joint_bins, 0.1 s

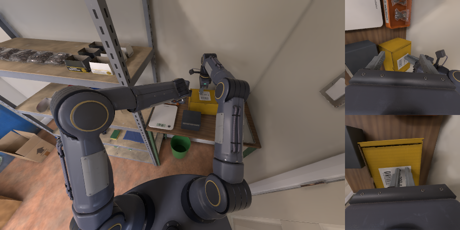R joints 3 52 -12 40 -11 83 -83, 643 -337 1003, 2 0 -100, 96 -27 2, 13. L joints -42 45 6 82 120 -33 -33, 550 -187 1088, 66 -34 -68, 60 -31 74, 91. Torso joints 516. Base. Head -11 50. Camera 50 -17 1525, 62 -12 -77, -19 -98 0

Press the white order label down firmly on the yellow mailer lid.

126 119 127 146 127 119 131 30 128 128 128 128 128 128 128 210 128 128 128 128 128 128
